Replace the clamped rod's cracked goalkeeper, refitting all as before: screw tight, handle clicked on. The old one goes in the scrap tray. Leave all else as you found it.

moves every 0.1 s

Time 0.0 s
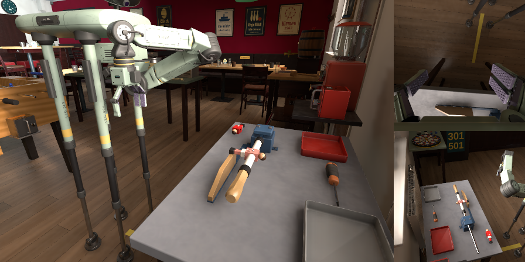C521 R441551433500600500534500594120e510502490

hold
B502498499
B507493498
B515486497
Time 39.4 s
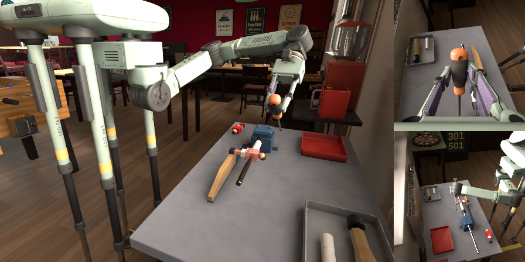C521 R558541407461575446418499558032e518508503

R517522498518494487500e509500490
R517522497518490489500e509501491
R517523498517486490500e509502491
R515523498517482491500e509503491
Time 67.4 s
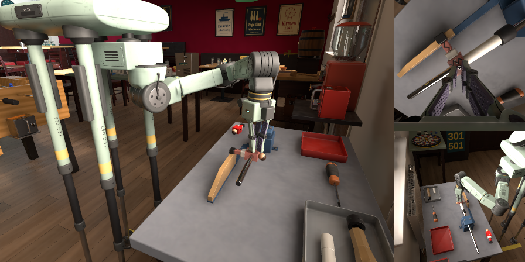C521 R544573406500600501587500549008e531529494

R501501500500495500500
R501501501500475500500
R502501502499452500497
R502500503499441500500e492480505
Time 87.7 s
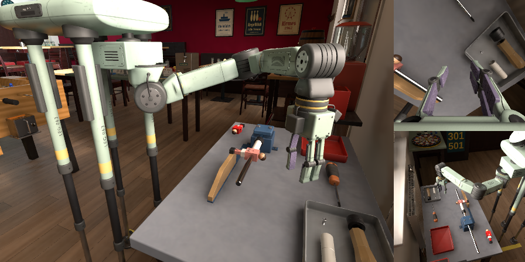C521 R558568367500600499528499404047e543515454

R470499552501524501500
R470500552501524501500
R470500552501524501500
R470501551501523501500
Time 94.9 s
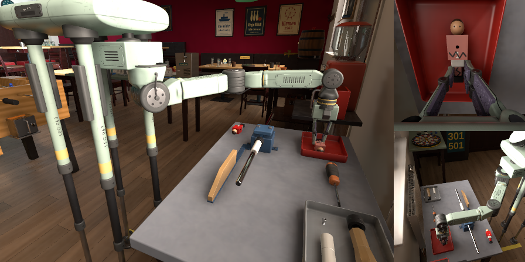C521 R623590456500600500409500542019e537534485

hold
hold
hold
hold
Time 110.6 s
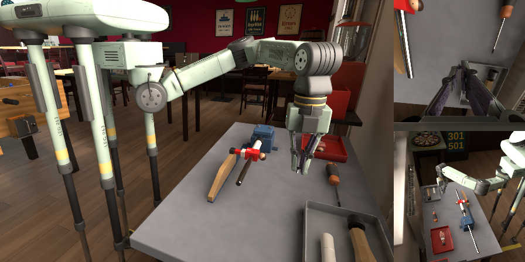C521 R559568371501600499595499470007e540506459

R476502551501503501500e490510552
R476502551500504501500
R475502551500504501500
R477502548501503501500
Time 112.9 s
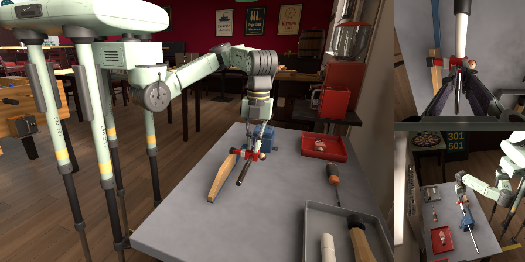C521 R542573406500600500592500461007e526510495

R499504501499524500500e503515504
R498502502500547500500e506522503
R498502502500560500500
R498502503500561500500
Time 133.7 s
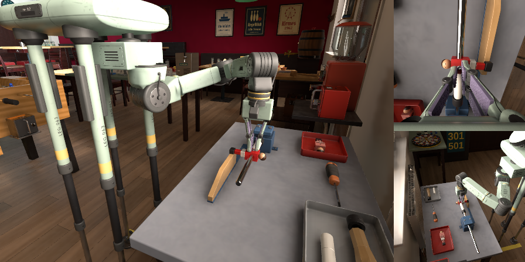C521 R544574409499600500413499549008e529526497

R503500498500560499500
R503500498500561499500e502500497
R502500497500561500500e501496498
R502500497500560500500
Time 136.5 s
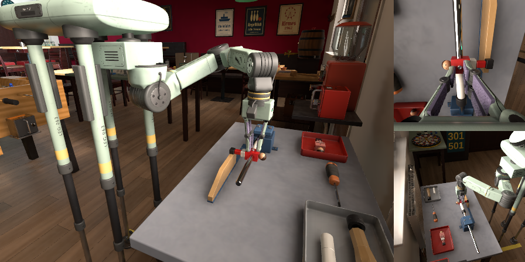C521 R544573409500600500407500537016e524511498

R496500501500438501500e497494500
R496501500500439500500e500502501
R497500499500439500500e499498500
R497500498500438500500e501501499
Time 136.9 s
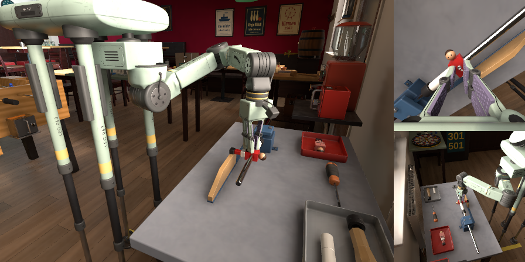C521 R542573409500600499413500450016e523510498

R497500498500438500500e500499499
R498500498500439500500e503505499
R499500497500438500500e502499498
R500500496500439501500e504503497
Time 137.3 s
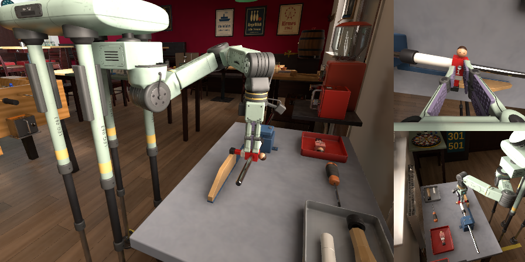C521 R541574408500600500485500401016e524510497

R500500497500438501500e501497496
R501500497500439500500e503502497
R501500497500438500500e501497497
R502500497500439500500e503502497
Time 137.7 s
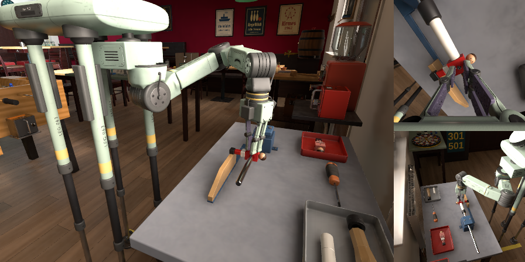C521 R542574407500600499567500426016e525510496

R502500498500444500500e501499497
R502500499500463500500
R501500500500487500492
R500499500500498500500
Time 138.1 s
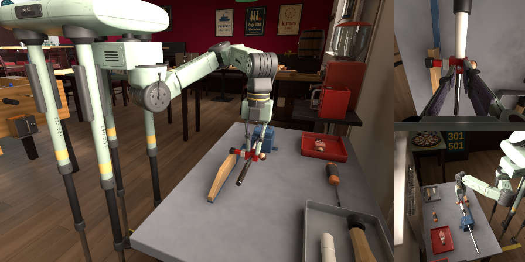C521 R542574406500600500592500462014e525509495

hold
hold
R500500500500504500497
R499500501500525500500
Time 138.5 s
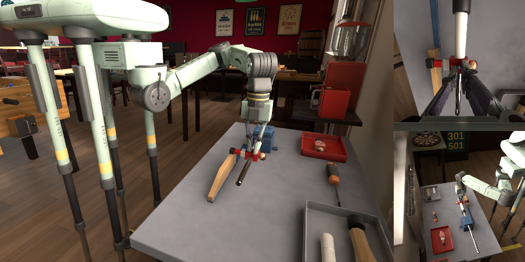C521 R542574406500600500590500456008e525509495

R498500502500547500500
R498500502500559500500e507524503
R499500503500561500500
R499500503500562500500
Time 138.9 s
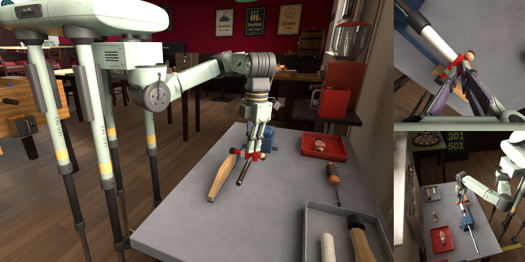C521 R541574407499600500526500403007e527518496

R500500503500561500500
R501500503500560500500
R501500503499562500500
R502500503499562500500e499506503
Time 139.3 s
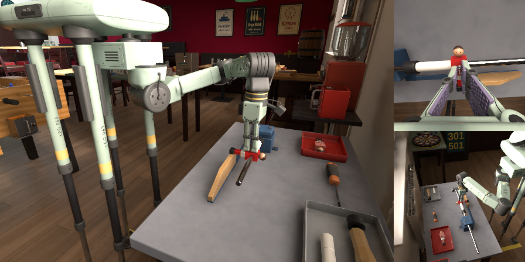C521 R542574409499600500442499419007e529526497

R503500503500561500500
R503500502500561499500e498496501
R503500501500560500500e499497501
R504500500500560500500e501502500
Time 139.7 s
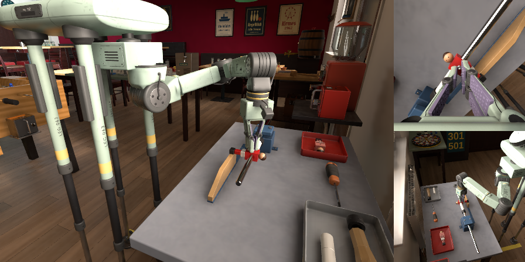C521 R543574409499600500400499494007e528526498

R504500500500561500500e500498500
R504500499500562499500e501500499
R503500498500562499500e502503499
R503500498500561500500e501497498
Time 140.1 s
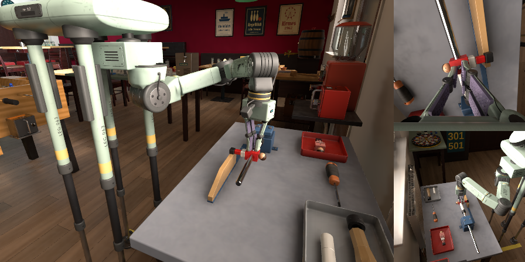C521 R544574409500600500434500575007e529527497

R502500497500562500500
R502500497500561500500e502501499
R501500497499561500500e501497497
R500500497499561499500
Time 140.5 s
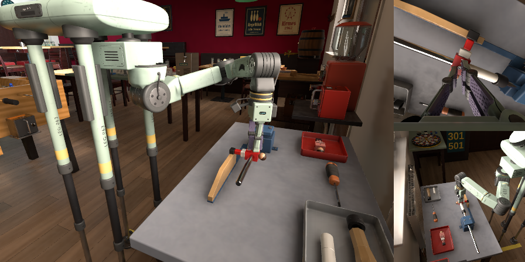C521 R544574407499600500516500599007e530526496

R499500497500561499500e501499499
R499500497500562500500e501496498
R498500498500557500500
R499500499500536500500
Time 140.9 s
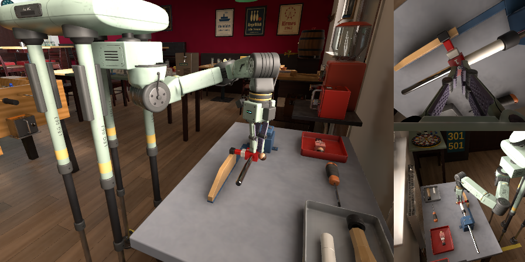C521 R544574406499600500584501554007e531527495

R500500500500513500500
hold
hold
R500500500500500500508
hold
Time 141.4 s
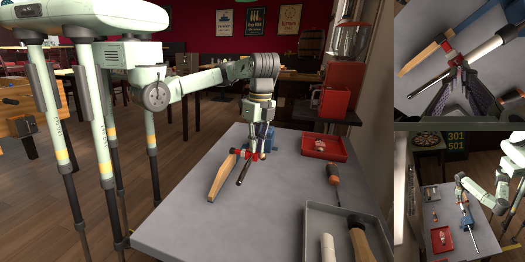C521 R544574406499600500587501549008e531528495

hold
hold
R500500500500496500500
R501500501500475500500
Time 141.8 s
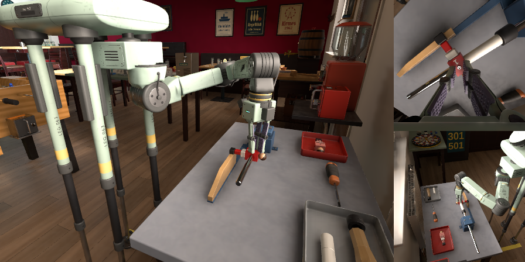C521 R544574406499600500586501551016e531528495

R502500502500452500500
R502500503500441500500
R502500503500439500500
R501500503500439500500
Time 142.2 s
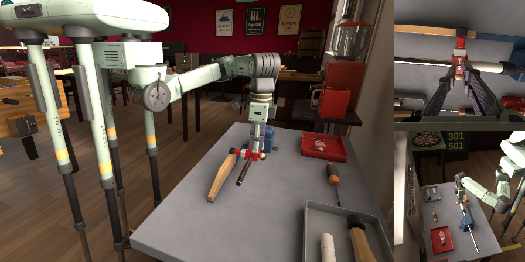C521 R544574407500600500525500597016e529521496

R500500503500440500500e490477504
R499500503500440500500
R498500503500438500500
R498500503500439500500e493487502
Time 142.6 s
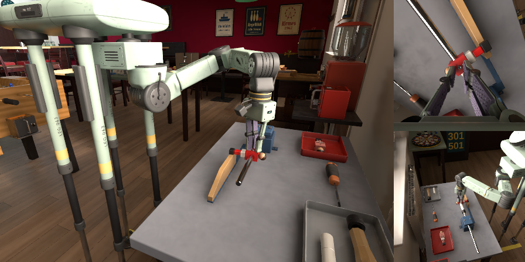C521 R544574409500600500441500581016e525512497

R497500503500438500500e496495503
R497500501500439500500e499500502
R497500500500439500500e499500502
R497500500500439500500e499500501
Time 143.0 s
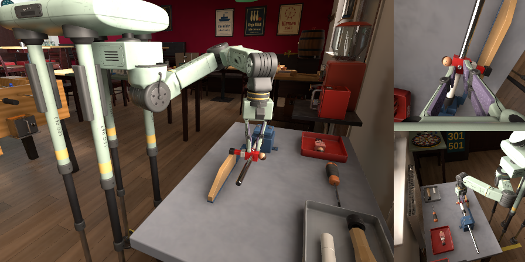C521 R543574409500600500400500504016e524510498

R497500499500438500500e500501501
R497500499500438500500e501501500
R497500498500439500500e501500499
R498500497500438500500e501499498
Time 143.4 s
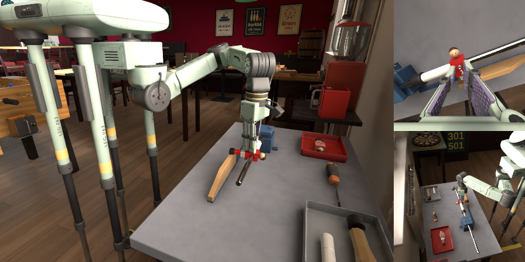C521 R542574409500600500435500424016e524510497

R498500497500439500500e502501498
R499500497500439500500e502500498
R500500496500439500500e502498497
R501500496500439500500e502499497
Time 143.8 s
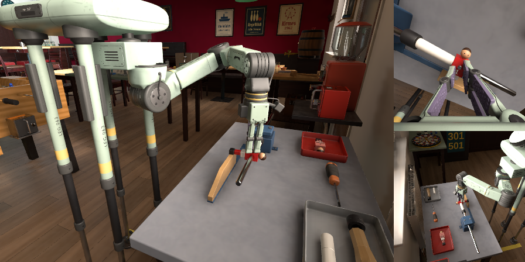C521 R541574407500600500519500402016e524510496

R502500497500439500500e502500498
R502500498500439500500
R502500498500443500500e495484497
R501500499500464500500
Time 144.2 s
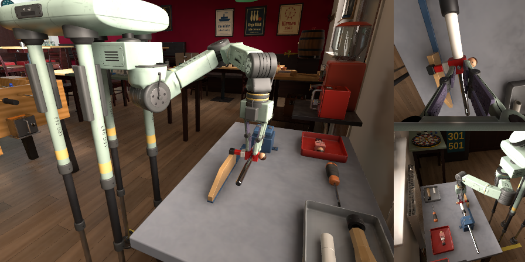C521 R542574406500600500587500451016e524506495

R501500500500487500492
hold
hold
hold
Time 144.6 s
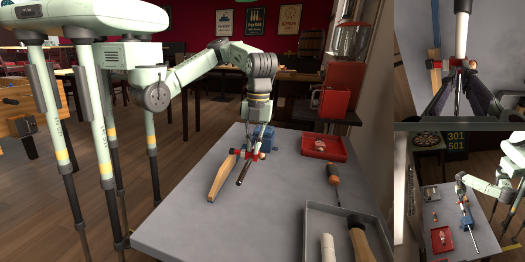C521 R542574406500600500592500462008e524505494

hold
R500500500500500500497
R500500500500504500500
R499500501500525500500
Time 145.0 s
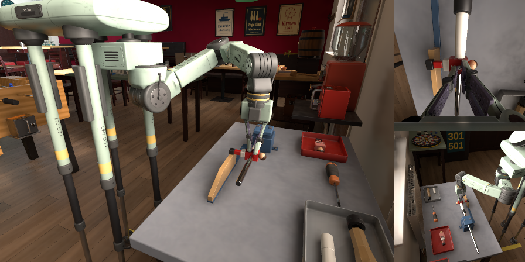C521 R542574406500600500592500460008e524506494

R498500502499548500500
R498500502500559500500
R498500503500561500500
R499500503500560500500
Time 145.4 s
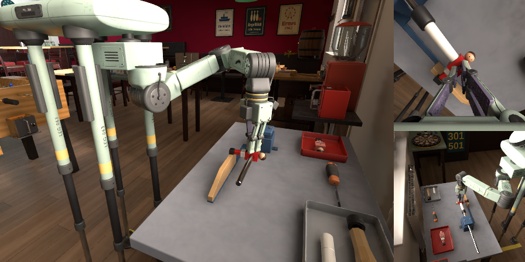C521 R541574407500600500537500407007e526514496

R500500503500561500500e506525504
R501500503500560500500
R501500503500561500500
R502500503500562500500
